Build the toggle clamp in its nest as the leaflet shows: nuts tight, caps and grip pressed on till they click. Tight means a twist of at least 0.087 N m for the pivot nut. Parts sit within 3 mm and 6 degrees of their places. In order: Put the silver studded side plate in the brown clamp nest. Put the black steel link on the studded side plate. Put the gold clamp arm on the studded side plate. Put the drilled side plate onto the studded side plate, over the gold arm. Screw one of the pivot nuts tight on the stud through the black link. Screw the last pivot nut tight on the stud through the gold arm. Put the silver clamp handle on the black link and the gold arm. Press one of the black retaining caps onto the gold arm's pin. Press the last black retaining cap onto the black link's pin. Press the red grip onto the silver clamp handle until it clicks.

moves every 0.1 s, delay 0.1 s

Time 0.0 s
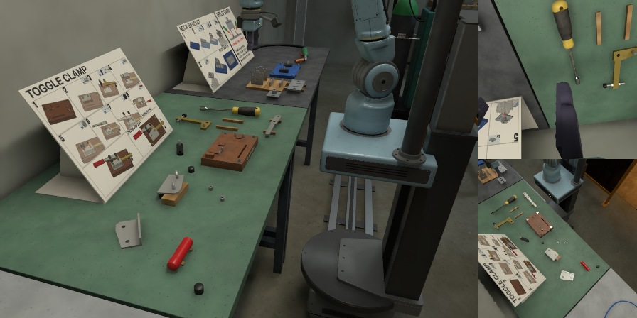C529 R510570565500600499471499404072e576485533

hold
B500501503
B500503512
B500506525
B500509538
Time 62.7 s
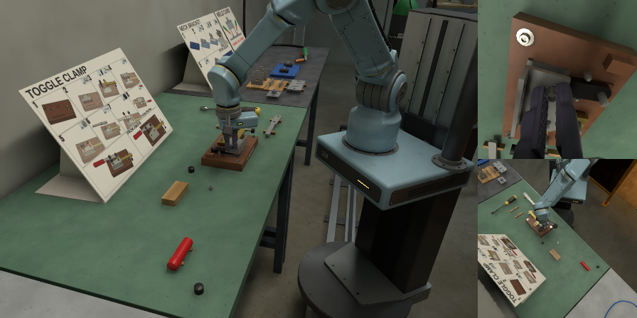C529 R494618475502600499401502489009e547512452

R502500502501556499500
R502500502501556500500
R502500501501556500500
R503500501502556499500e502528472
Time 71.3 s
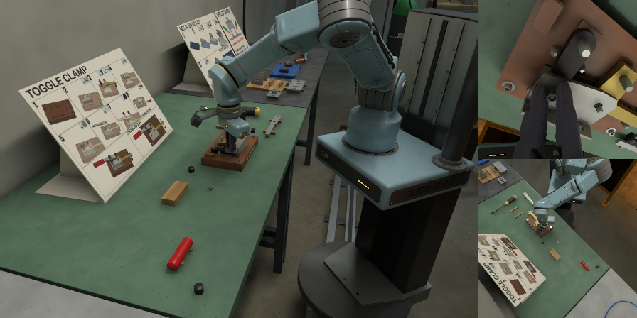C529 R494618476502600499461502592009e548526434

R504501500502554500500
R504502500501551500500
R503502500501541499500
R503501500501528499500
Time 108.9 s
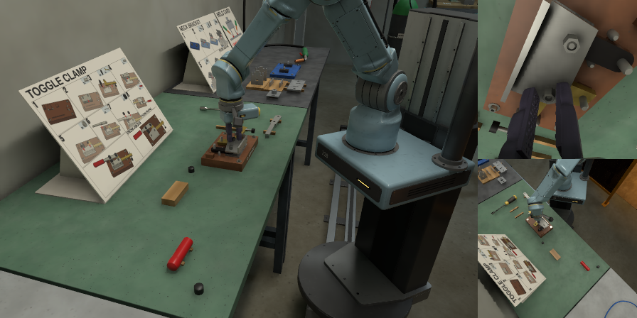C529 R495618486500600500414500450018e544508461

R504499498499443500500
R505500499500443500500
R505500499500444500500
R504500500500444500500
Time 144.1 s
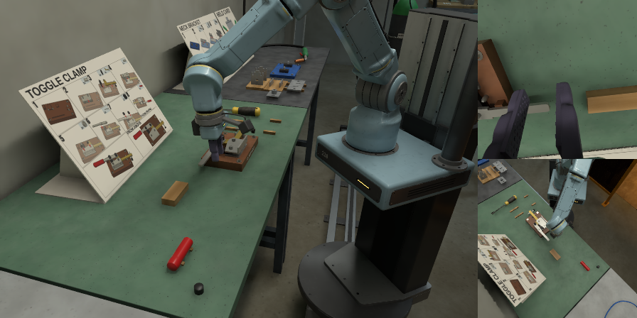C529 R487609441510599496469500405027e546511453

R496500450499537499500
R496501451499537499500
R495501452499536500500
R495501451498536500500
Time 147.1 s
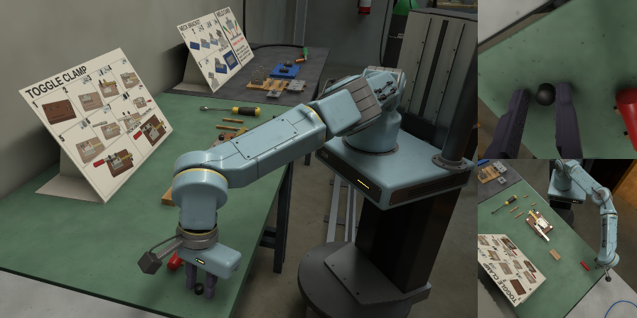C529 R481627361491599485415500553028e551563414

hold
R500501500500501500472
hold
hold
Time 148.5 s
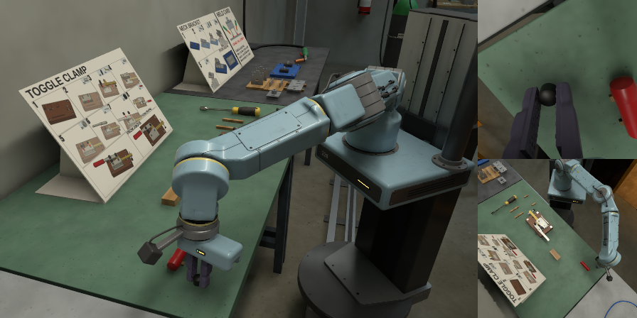C529 R481621362491598485415500553016e553559414

R501480544500498500500
R501491551501497500500
R501497552501497500500
R501500554501497500500
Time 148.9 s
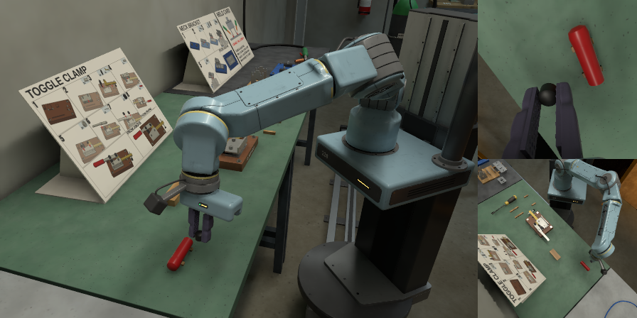C529 R481611379491598485413500549016e559543417

R501500554501496499500
R501500554500496499500
R500500554500496500500
R500499554500496500500e494480518
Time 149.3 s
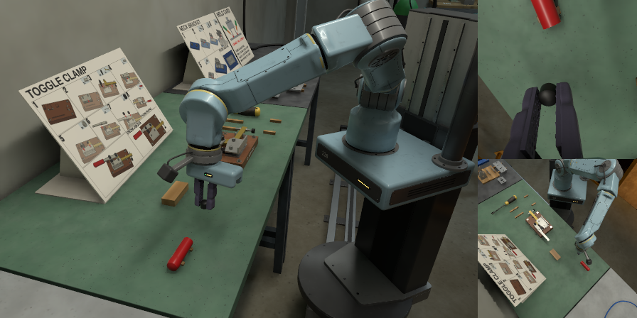C529 R481611402492598484410500545016e559531423

R500499553501496500500
R501500554501496500500
R501500554500496500500
R500499553500496500500
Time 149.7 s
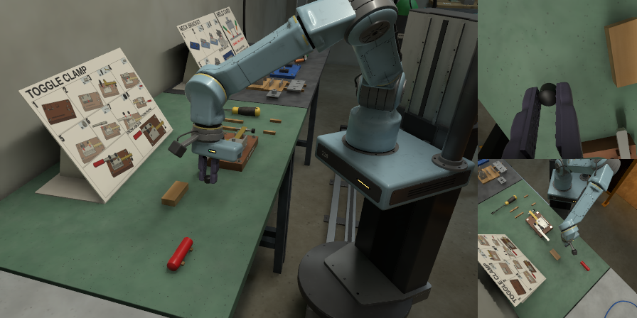C529 R481611426493598484408499539016e556522432

R501499553500496499500
R501500553500497499500
R500500554501497500500
R501500553501497500500
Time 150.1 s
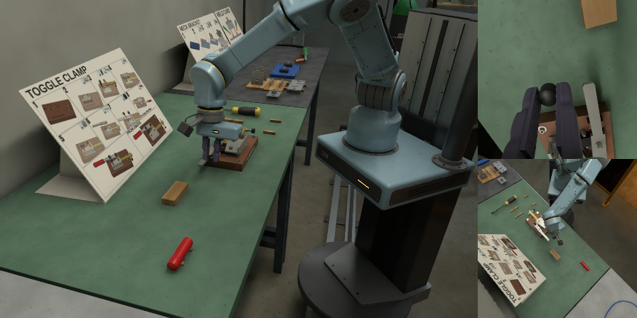C529 R481611449494598483406500533016e550515444

R501500551500498500500
R500502546500498500500
R500504537
R501506523
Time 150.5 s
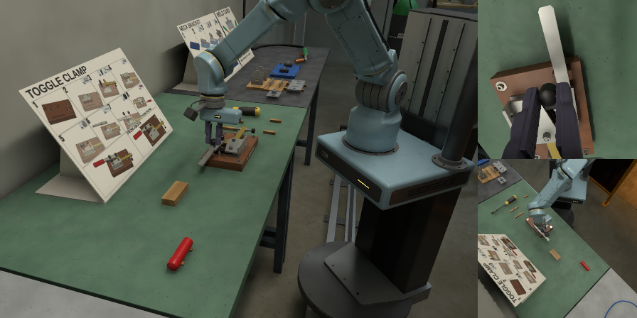C529 R481611471494598484405499530016e543511455

R501506513
R500504506
hold
hold
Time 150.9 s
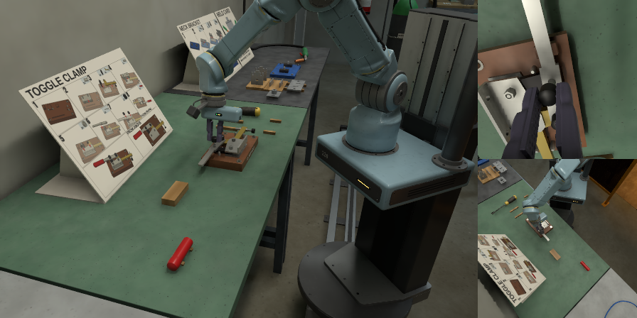C529 R481613478494598484404499529016e540512459

hold
R500501500500499500500
R500503500
R500505501
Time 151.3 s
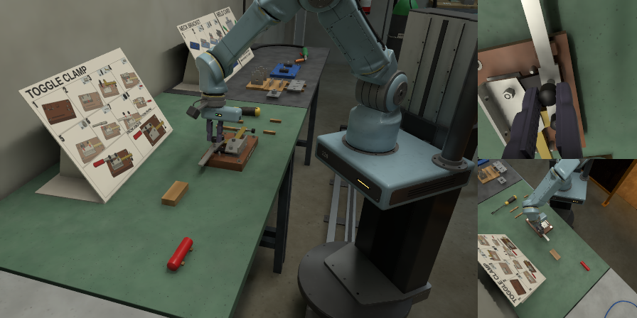C529 R481613478494599484404499529016e540512459

R500505501
R500505500e497505497
R500505499
R500506499
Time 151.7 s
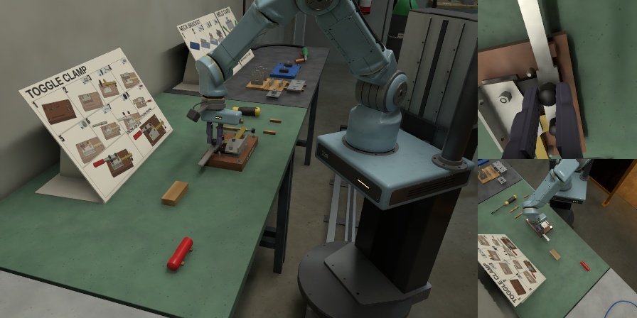C529 R481616478494599484404499529016e539513458

R500505500
R500506500499500499500
R500506500
R500506500500500500500
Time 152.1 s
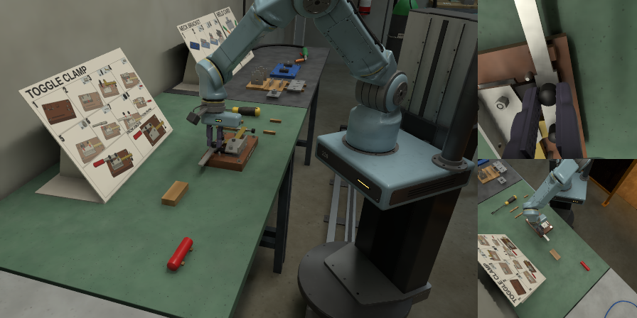C529 R481618478495598483404500529016e538514458

R500500500500500500500
hold
hold
hold
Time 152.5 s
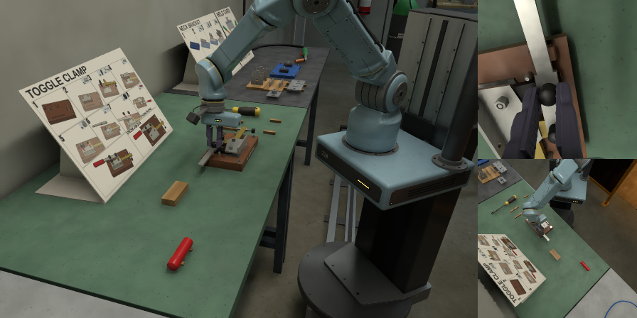C529 R481618478495598483404500529016e538514459

hold
hold
R500500500500500500514
R500500500500500500507
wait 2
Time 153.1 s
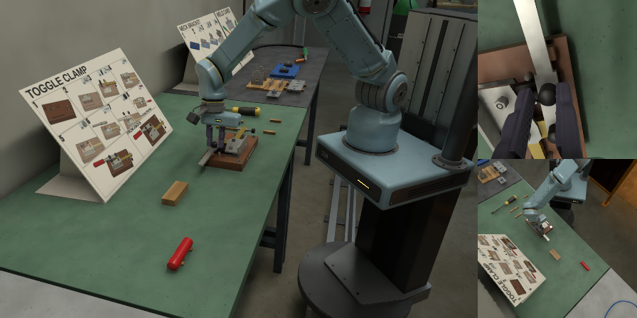C529 R481618478495598483404500529023e538514458

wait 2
R500499500
R499496500
R499490500
R499484497
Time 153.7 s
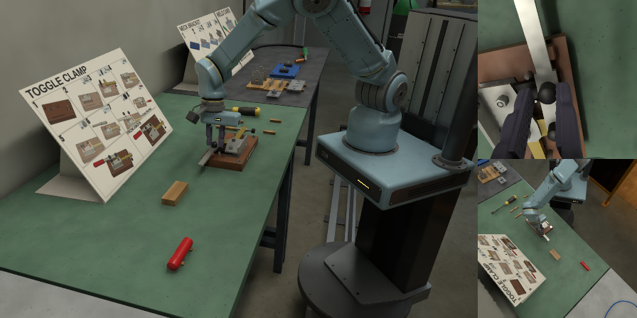C529 R480616478495598483404500529023e538513459

R497482482501500500500
R494483464501500500504
R493490451501500500500
R492497447
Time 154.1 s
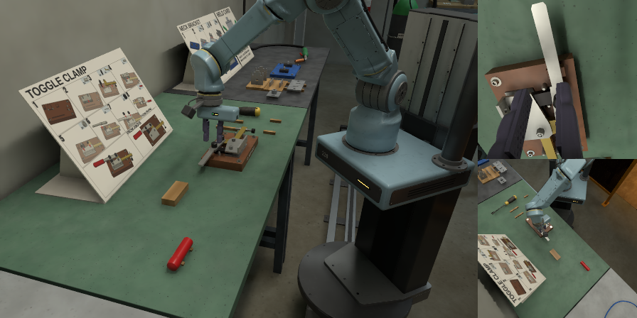C529 R479609467495599484404500528027e543512455

R492500444501500500500
R492500443502500500500
R492500444502500500500
R492501444501500499503
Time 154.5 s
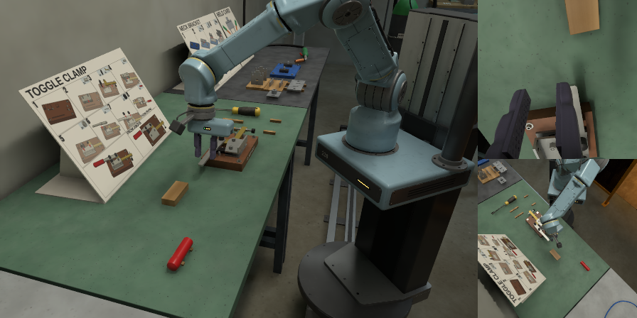C529 R476609443495599486404499529027e548517443

R492501444501500499500
R492501444501500500505
R492501444502500500500
R492501444
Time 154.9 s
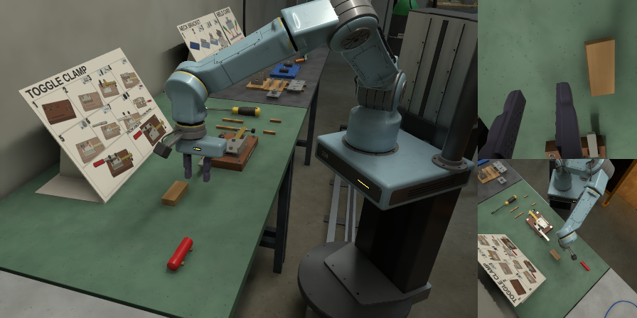C529 R473609419496599488404500529032e549526433

R492501444501500500500
R492501445501500500500
R492502449
R492503454500500500500
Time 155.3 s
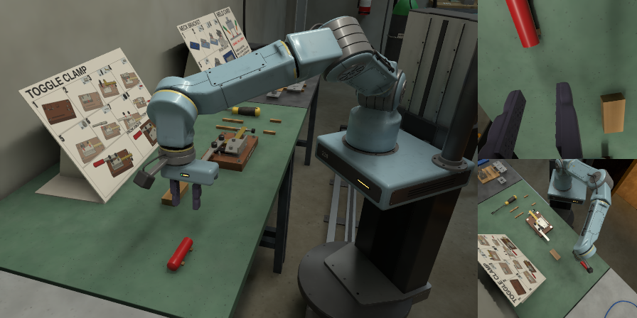C529 R470609395497600491404500529032e547540425

R493507459500500500500
R494514465
R496516476500500500500
R498515489
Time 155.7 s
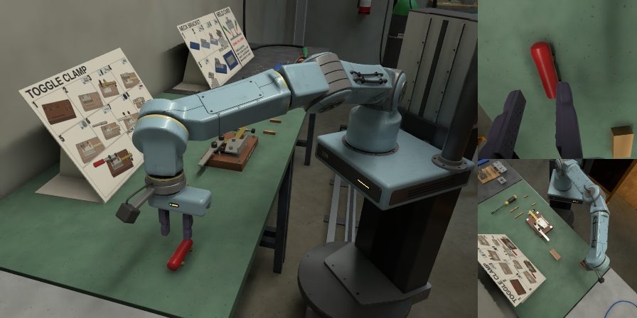C529 R468613378497600492404500529032e539555424

R499509497
hold
hold
hold
R500501501
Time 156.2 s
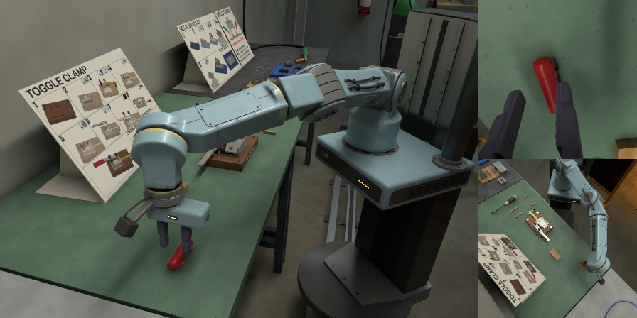C529 R468616376497600492404500529032e537560424

R501503504
R502506508
R504512512
R505518515499499500500e513493492
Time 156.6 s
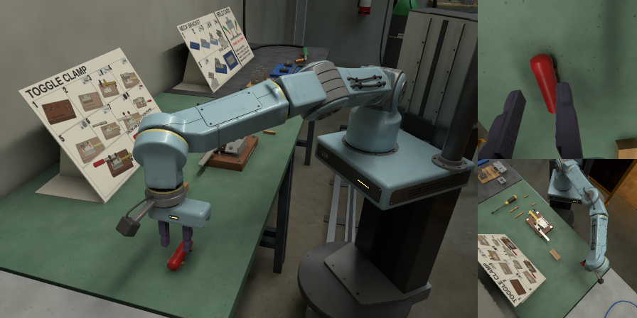C529 R468618378497600492404500529032e539559423

R504519510e509498494
R502517504e503504496
R501512501
R502505500
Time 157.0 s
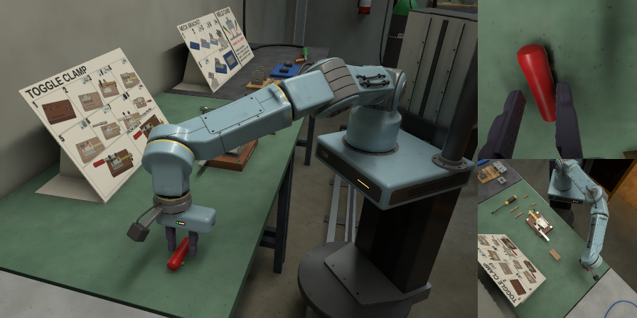C529 R470625382497600491404500529032e542558421

R502501499
hold
R500501500500500500468
R500500500
